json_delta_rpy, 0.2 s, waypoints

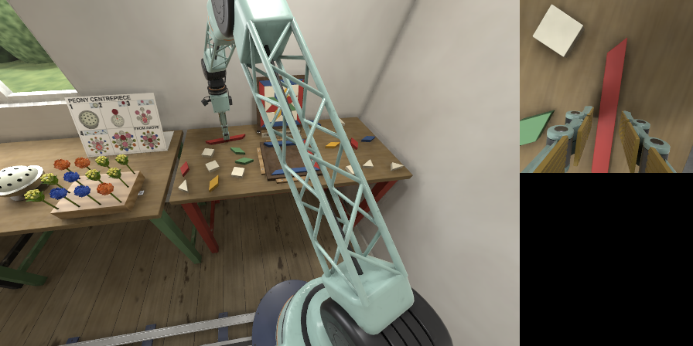R 922 285 56, 0 -1 -100, 99 16 0, 40. Base. Camera 58 199 652, 66 -9 -74, -13 -99 0

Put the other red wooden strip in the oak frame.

{"arm": {"position": {"x": 0.3, "y": 0.1, "z": 0.8}, "rotation": {"roll": 0.2, "pitch": -0.4, "yaw": 0.2}}, "base": {"forward": 0.0, "left": -0.2, "turn_left": 0.0}}
